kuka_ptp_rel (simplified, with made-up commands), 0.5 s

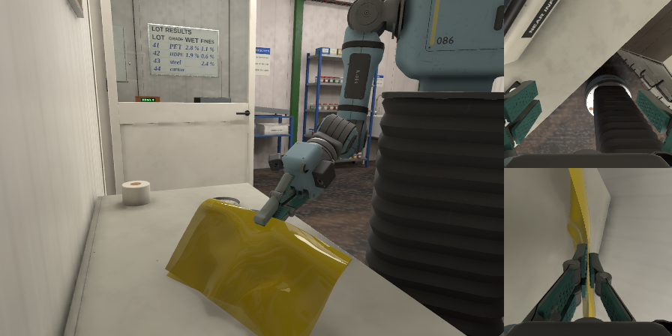R joints 3 4 101 -21 -48 -62, 509 -298 95, 82 -30 -50, 46 -17 87, 2. L joints 65 0 44 0 -110 0, 552 212 199, 0 0 -100, 0 -100 0, 120. Torso joints 455. Camera 931 -146 275, -90 -38 -22, -39 92 2

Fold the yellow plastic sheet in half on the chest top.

R: PTP_REL {A1 -7.94, A2 -3.08, A3 -1.61, A4 -7.16, A5 8.79, A6 5.53}
R: GRIP(0.0)
L: PTP_REL {A1 -0.03, A2 0.01, A3 0.08, A4 0.01, A5 -0.04, A6 0.00}
